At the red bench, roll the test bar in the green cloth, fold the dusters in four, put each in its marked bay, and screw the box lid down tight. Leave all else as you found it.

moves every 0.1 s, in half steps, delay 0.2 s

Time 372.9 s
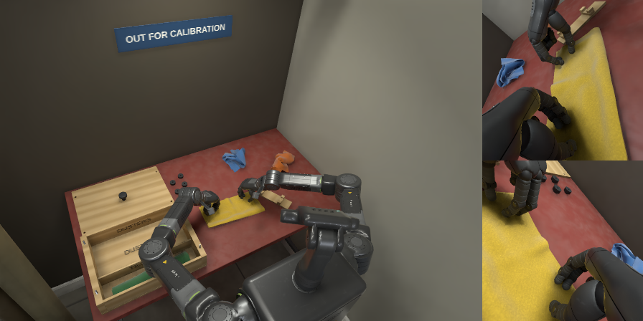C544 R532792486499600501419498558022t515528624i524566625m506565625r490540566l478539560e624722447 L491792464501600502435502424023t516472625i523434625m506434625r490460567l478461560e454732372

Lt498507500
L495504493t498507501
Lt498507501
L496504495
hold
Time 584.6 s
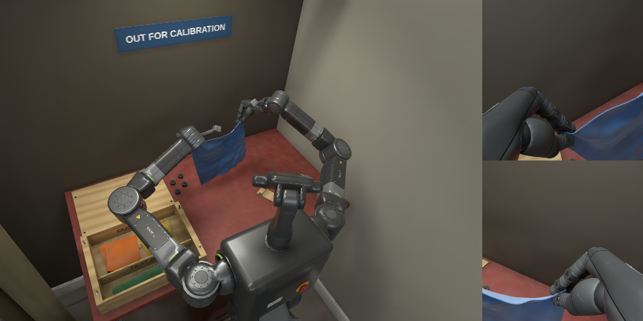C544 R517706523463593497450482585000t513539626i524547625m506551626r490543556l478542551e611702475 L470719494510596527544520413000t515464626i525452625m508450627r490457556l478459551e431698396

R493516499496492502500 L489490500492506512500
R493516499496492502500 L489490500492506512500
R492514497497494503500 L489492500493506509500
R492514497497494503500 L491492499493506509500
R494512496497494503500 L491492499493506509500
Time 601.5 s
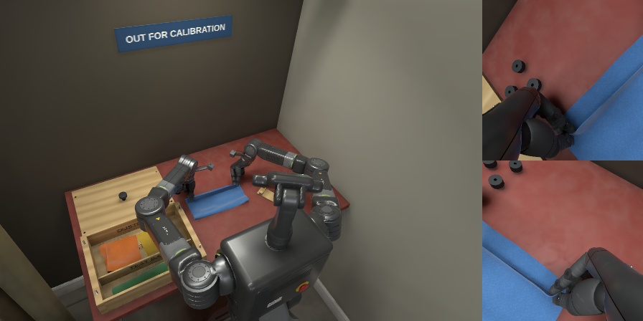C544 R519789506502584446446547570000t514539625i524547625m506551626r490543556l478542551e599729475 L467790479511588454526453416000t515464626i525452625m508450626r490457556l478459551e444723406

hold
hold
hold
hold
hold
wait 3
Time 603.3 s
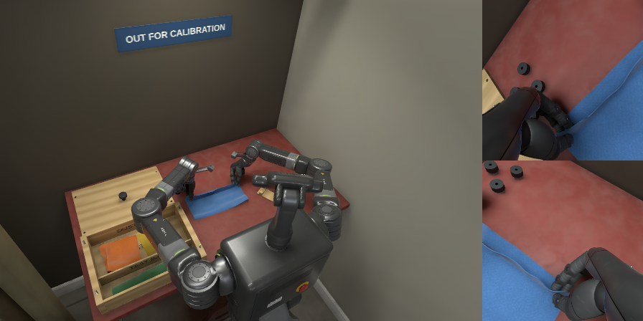C544 R519789507498588452444539573005t515537624i524555625m506559625r490542560l479539555e603729474 L466789480508592461528460412005t515464624i524445626m507442625r490460561l479460555e441722404

R493492509513500510500i500501500r500500502 L493492509515500505500i500499500e491492493
R492488512512500508500r500500502 L492488512514500503500
R491484515510500509500t500501500 L490484513514500503500
R490478513510500509500r500499501 L488478514512500503500
R490474513509500507500r500499501 L488474514510500504500
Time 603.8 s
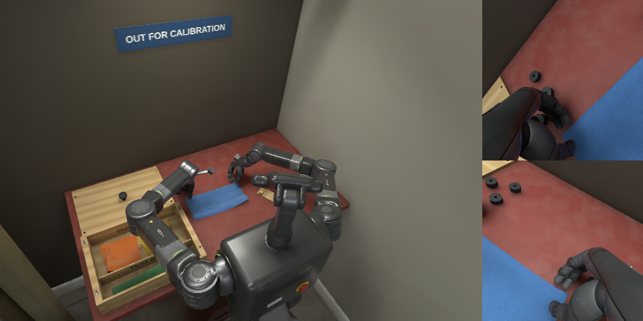C544 R517788510490592463441524577023t515528625i524566625m506566626r490541564l479539560e607729473 L464788483504597475529475408023t515472624i524434626m507434625r490460566l479461559e437721401

R490468513509500505500 L490468513510500504500
R492466512507500506500r500500501 L491468510510500502500
R493476505 L493478505
R497488499503500501500
L499496498
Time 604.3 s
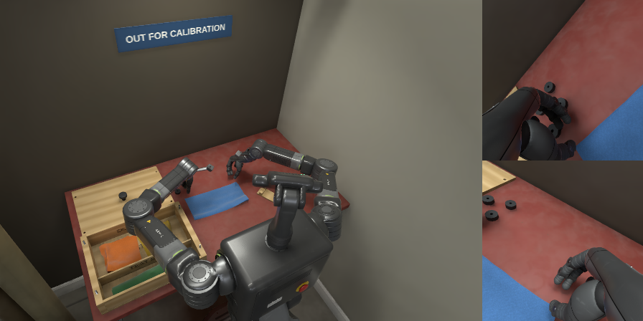C544 R514782515484594470440515578022t515528625i524566625m506566626r490540566l479539560e607728474 L462782488501599484529485406023t515472624i524434626m507434625r490460566l479461559e436719400

R499498498
hold
R502492499499500503500 L503494497503502501500t500505500i500495500m500495500
R503482501 L507486495503508501500t500511500i500489500m500489500
R506474504500500504500 L508478494504514500500t500515500i500485500m500485500
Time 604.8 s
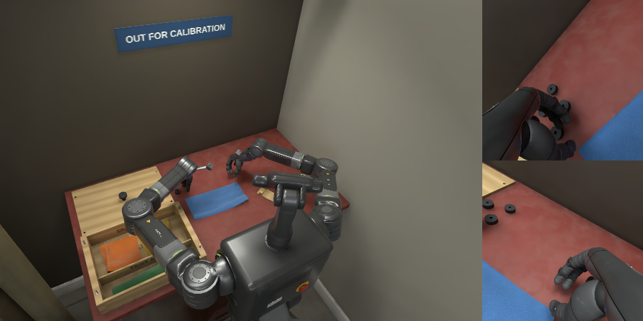C544 R514780515484594471439513578022t515528625i524566625m506566626r490541566l479539560e607728474 L462781488501599485530485406023t515472624i524434626m507434625r490460566l479461559e436718400

R506468504500498506500 L510472494504518498500t500513500i500487500m500487500
R508464503499498509500 L510472494504522498500
R506460504499496509500 L512470493504524500500
R509458505501496508500 L512470493504524500500
R510458504501496508500e513482501 L514468492504524498500
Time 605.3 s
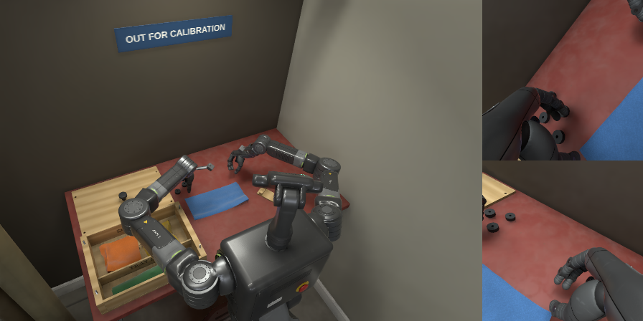C544 R515774516479593470438511578022t515528625i524566625m506566626r490541566l479539560e610726473 L464776488499599488517488402056t515489624i524417626m507417625r490460566l479461559e433717398

R512458503499498509500 L517468493504526498500e493486494
R512454502500496511500 L518470492504528498500e493484494
R516454502500496511500 L520472491504530498500
R518458501498496510500 L522476491504532498500
R520456500498498510500 L525478492504532498500
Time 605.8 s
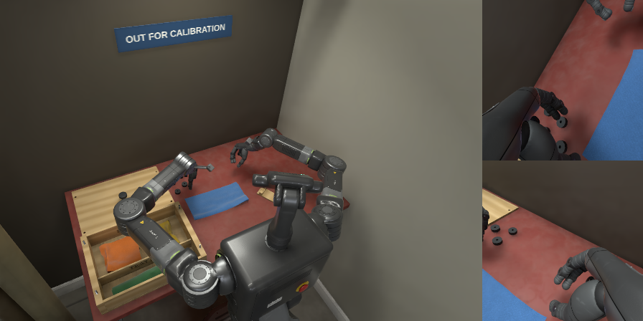C544 R518764518472591470435505576022t515528625i524566625m506566626r490541566l479539560e614723473 L468768486497600492494492401058t515490624i524416626m507416625r490460566l479461559e431713396

R521458498498498510500 L529482492503534497500
R523458497496498510500 L531486491501534497500
R527462497496498510500 L531490491501534497500
R529464497496498510500 L534494492501534497500
R528466495498498510500 L536496492503534497500
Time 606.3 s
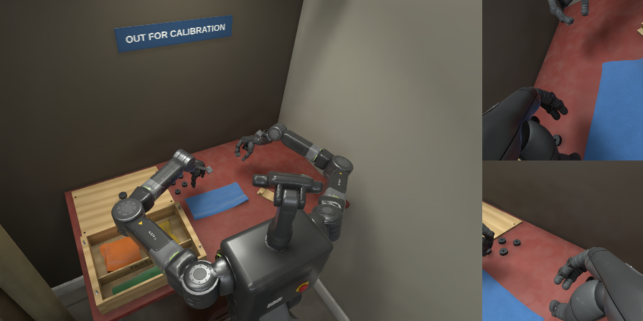C544 R523753518465588467433501574022t515528625i524566625m506566626r490541566l479539560e620721471 L475764485497600495465495406058t515490624i524416626m507416625r490460566l479461559e431713395

R527468493498498510500 L536498492503534497500
R529468492498498510500 L536500492502532499500
R529470492498496510500 L536504492502530499500
R527472493498496510500 L536504492501530497500
R527476491495498509500 L532506493501528497500e517510515
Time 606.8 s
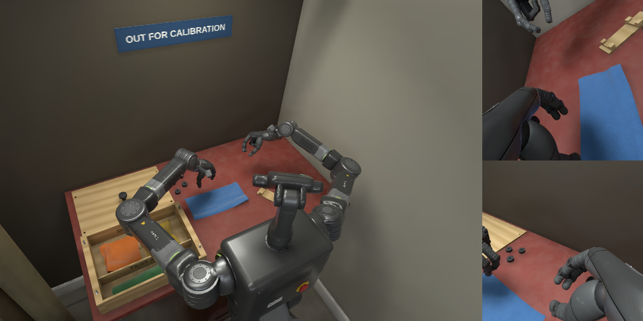C544 R530745518458583464432497573022t515528625i524566625m506566626r490541566l479539560e627720468 L484763484498600498439497421058t515490624i524416626m507416625r490460566l479461559e433717398

R527476491497498508500 L532506493501526497500e517506515
R525478492497498508500 L529506492502524499500
R522478491499498507500 L527506493502524499500
R520480491498500505500 L526504494501522497500
R518484492498500505500 L522502495501518497500
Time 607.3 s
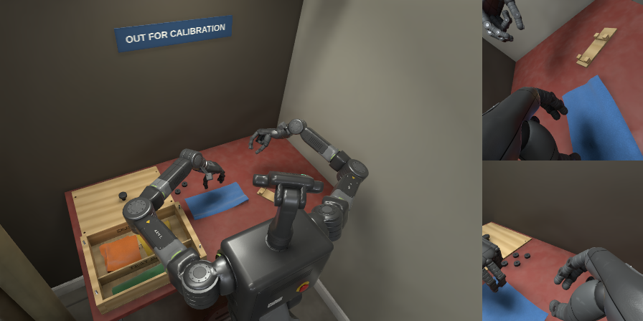C544 R537739516452579461431493572022t515528625i524566625m506566626r490541566l479539560e632719465 L493765482499600499421498439058t515490624i524416626m507416625r490460566l479461559e437719401

R513488495498498505500 L516502496502512499500
R505492496
L500498496500502500500
R498496496
hold
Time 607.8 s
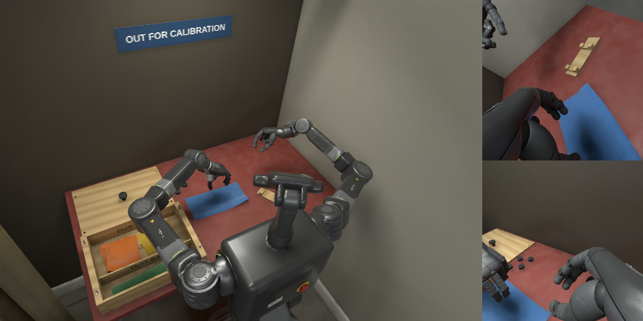C544 R541736515449576460430491571022t515528625i524566625m506566626r490541566l479539560e636719463 L498767482499600501413500450058t515490624i524416626m507416625r490460566l479461559e440721403

L499500498
L499510498
L499520498
L499528498
L499532498500502500500
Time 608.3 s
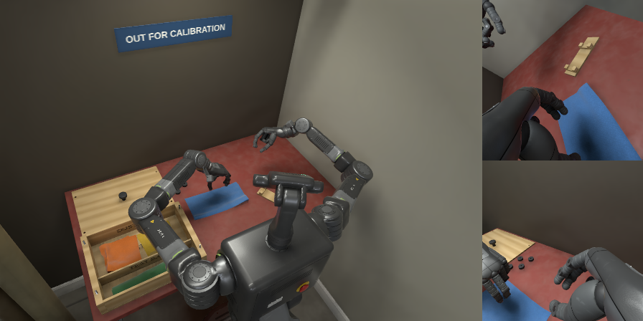C544 R541735515449576459430491571022t515528625i524566625m506566626r490541566l479539560e636719463 L498768482500600500413500450058t515490624i524416626m507416625r490460566l479461559e440722403

L501536497
L501538497
L501538497
L499538498500502500500
L499536498e508514503
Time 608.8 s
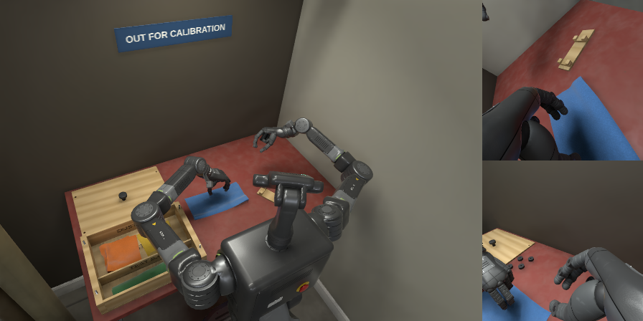C544 R541735515449576459430491571022t515528625i524566625m506566626r490541566l479539560e636719463 L498778482500600500413500451058t515490624i524416626m507416625r490460566l479461559e442727403

L499534498
L499528498
L499524498
L498522496
L500520496
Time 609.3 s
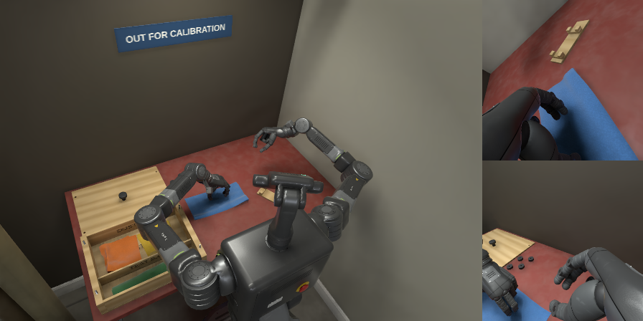C544 R541735515449576459430491571022t515528625i524566625m506566626r490541566l479539560e636719463 L498787482500600500412500452058t515490624i524416626m507416625r490460566l479461559e443731403

L501514497
L499510498
L499506498
hold
hold
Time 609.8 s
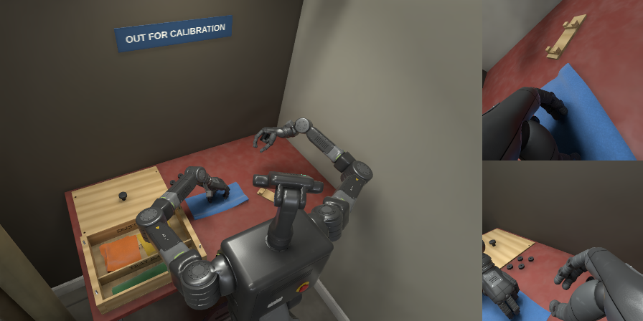C544 R541735515449576459430491571022t515528625i524566625m506566626r490541566l479539560e636719463 L498791482500600500412500452058t515490624i524416626m507416625r490460566l479461559e444734403

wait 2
L498500496
L498502496
L498504496
L499506498
Li500501499m499500500
L498506496
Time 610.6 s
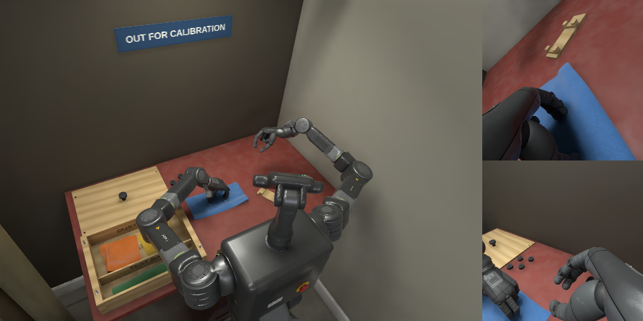C544 R541735515449576459430491571022t515528625i524566625m506566626r490541566l479539560e636719463 L498792482500600500412500452058t515490624i524416626m507416625r490460566l479461559e444735403

L498506496
hold
Li499500500
hold
Lt501499500i500500501
Lt501496500i500504501m500503501
Lt500495500i500505500m500505500
Lt500495500m500505500
Lt500495500i500505500m500505500
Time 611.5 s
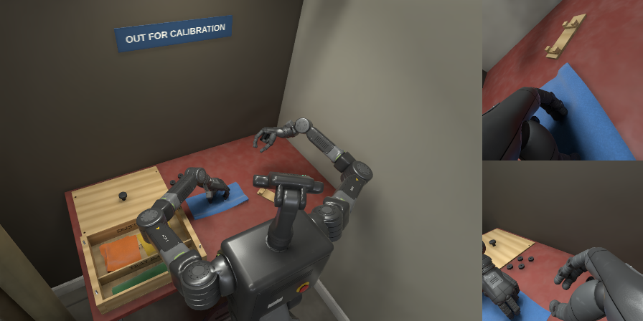C544 R541735515449576459430491571022t515528625i524566625m506566626r490541566l479539560e635719463 L498792482500600500412500452056t515489624i523418626m506418625r490460566l479461559e445735403

Li500505500m500504500
Lt500496500m500504500
Lt500496500i500505500m500504500
Lt500496500i500505500m500504500
Lt500495500m500504500
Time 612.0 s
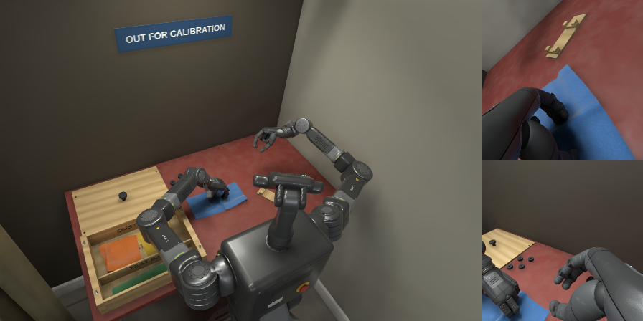C544 R541735515449576459430491571022t515528625i524566625m506566626r490541566l479539560e635719463 L498792482500600500412500452045t515485624i523424625m506425625r490460566l479461559e445735403

Lt500495500i500505500m500504500
Lt500495500m500504500
Lt500495500i500504500m500504500
Lt500495500i500505500m500504500
Lt500495500m500504500
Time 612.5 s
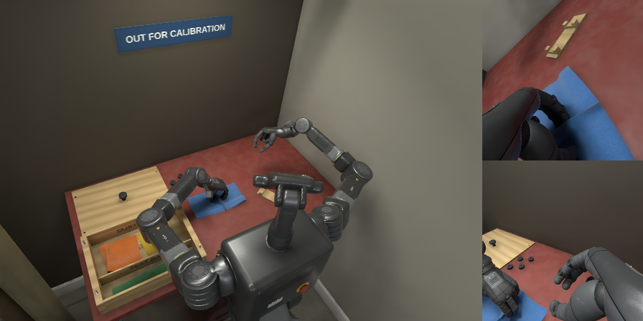C544 R541735515449576460430491571022t515528625i524566625m506566626r490541566l479539560e635719463 L498792482500600500412500452034t515480625i523430625m506431625r490460566l479461559e445735403

Lt501494500i500504500m500504500
Lt501494500i500505500m500504500
L498504496t501494500m500504500
Lt500494499i500505500m500504500
L498506496t500493499i500505500m500504500
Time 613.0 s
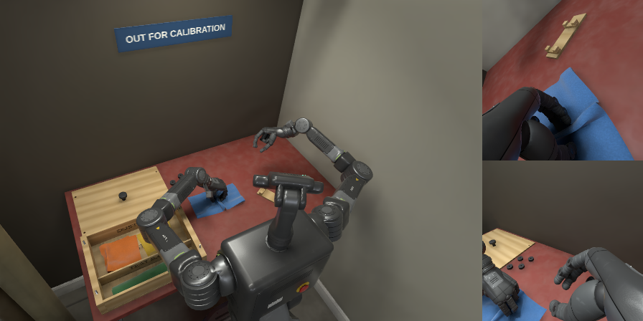C544 R541735515449576460430491571022t515528625i524566625m506566626r490541566l479539560e635719463 L498792482500600500412500452023t515475625i524436625m506437625r490460566l479461559e445735403

Lt500494500i500505500m500504500
Li500505500m500504500
Lt500496500i500505500m500504500
Lt500494500i500505500m500505500
Li500505500m500505500
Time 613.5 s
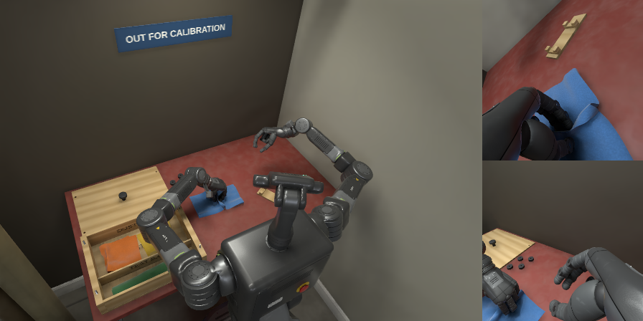C544 R541735515449576460430491571022t515528625i524566625m506566626r490541566l479539560e635719463 L498792482500600500412500452009t515468625i524443626m506443625r490460566l479461559e445735403

Lt501494500i500506500m500505500
Lt501493500i500506499m500505500
Lt500497499m500506499
Lt500494498i499503499m500502499
Lt501486496i498506498m499506497r500500499l500500499
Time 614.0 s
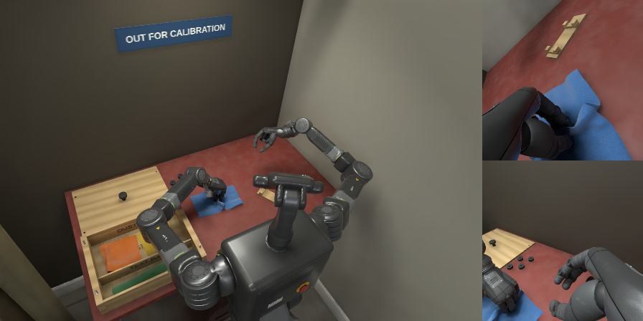C544 R541735515449576460430491571022t515528625i524566625m506566626r490541566l479539560e635719463 L498792482500600500412500452001t515464626i525449626m506448626r490460566l479461559e445735403

Lt502479494i497508497m499508496r500500497l500500497
Lt502475492i497510496m499510495l501500497
L498506496r500500497
Lr500500497l501499498
Ll500500498
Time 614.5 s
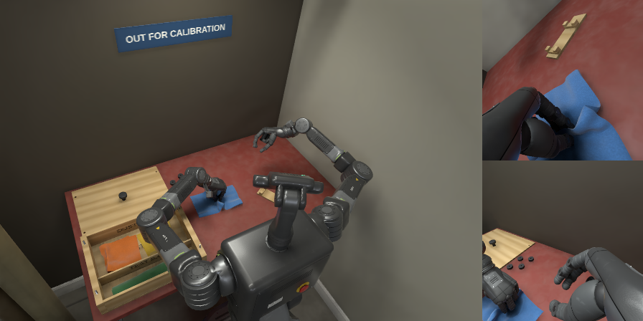C544 R541735515449576460430491571022t515528625i524566625m506566626r490541566l479539560e635719463 L498792482500600500412500452000t515464626i525450626m506448626r490460563l479461556e445735403

Lr500500497l500500498
L498504496r500500497l500500498
Ll500499498
L498506496r500499498l500499498
Lr500499498
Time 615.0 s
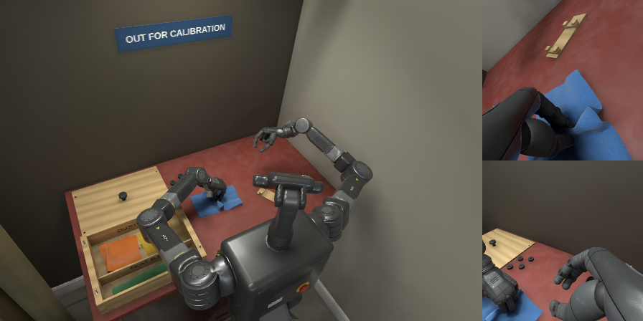C544 R541735515449576459430491571022t515528625i524566625m506566626r490541566l479539560e635719463 L498792482500600500412500452000t515463626i525450626m506448626r490460559l479460553e445735403

Ll500499499
Lr500499499l500499499
hold
Lr499499499
Lr499499499
Lr500499499
Lr500499499
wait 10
L498498496
L498496496
L498490496
L498482496
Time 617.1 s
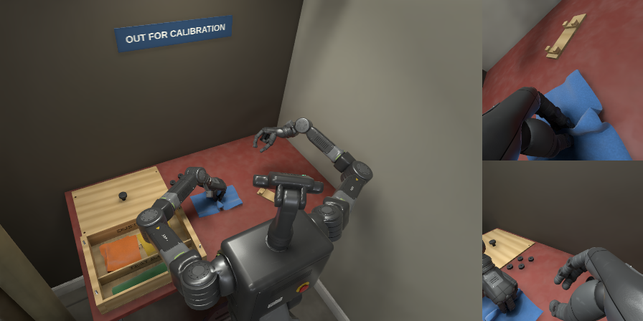C544 R541736515449576459430491571022t515528625i524566625m506566626r490541566l479539560e635719463 L498792482500600500412500452000t515463626i525450626m506448626r490457556l478458551e445734403

L498474496
L501470497
L499464498
L499460498
L498458496
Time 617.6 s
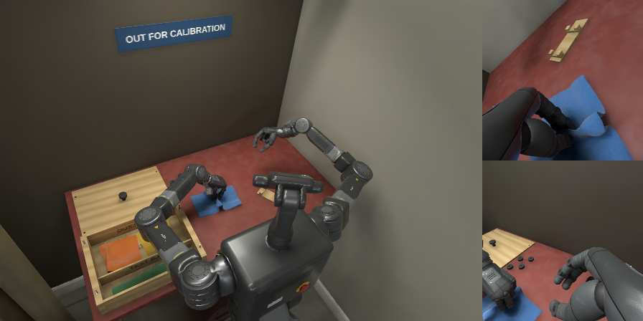C544 R541735515449576460430491571022t515528625i524566625m506566626r490541566l479539560e636719463 L498787482500600500412500452000t514463626i525450626m506448626r490457556l478458551e444733403

L500456496
L498452496
L500450496
L500450496e495470504
L502450495e496468506
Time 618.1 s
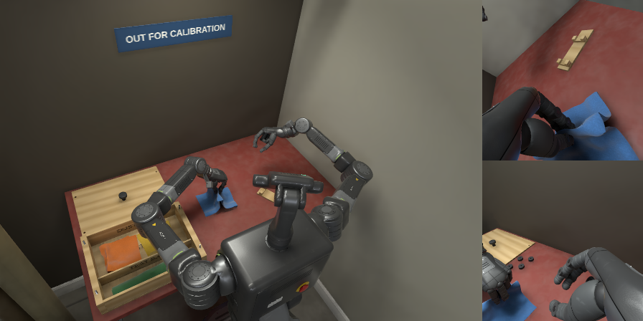C544 R541735515449576459430491571022t515528625i524566625m506566626r490541566l479539560e636719463 L498776482500600500412500452000t514463626i525450626m506448626r490457556l478458551e442728403

L502450495
L501452493
L501448493
L503450492
L504448490
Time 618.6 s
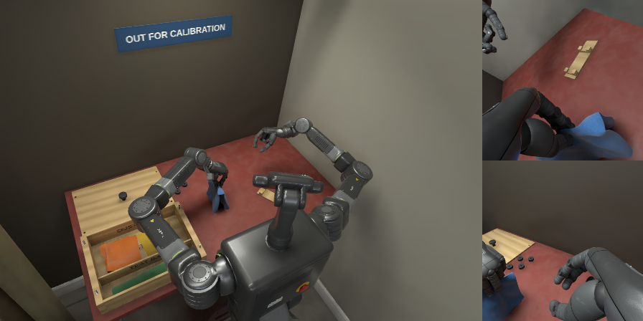C544 R541735515449576459430491571022t515528625i524566625m506566626r490541566l479539560e636719463 L499763481500600500412500452000t514463626i525450626m506448626r490457556l478458551e440721404

L504452490
L504450490
L503454488
L503458488e498474501
L502464490e497474499
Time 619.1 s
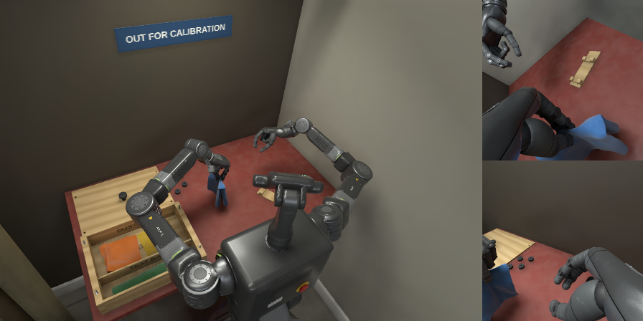C544 R541735515449576459430491571022t515528625i524566625m506566626r490541566l479539560e636719463 L500751479500600500412500452000t514463626i525450626m506448626r490457556l478458551e439715404

L501478493e500486500
hold
hold
hold
hold
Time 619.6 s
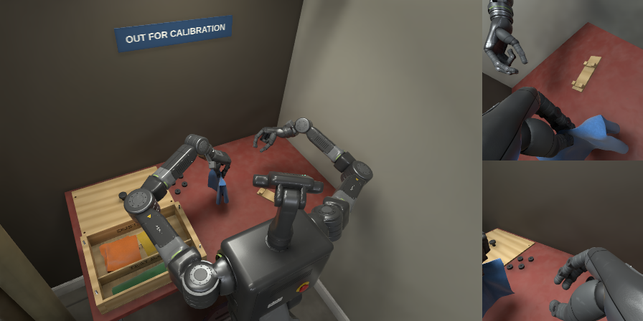C544 R541735515449576460430491571022t515528625i524566625m506566626r490541566l479539560e636719463 L500745478500600500412500452000t514463626i525450626m506448626r490457556l478458551e439710404

hold
hold
hold
hold
hold
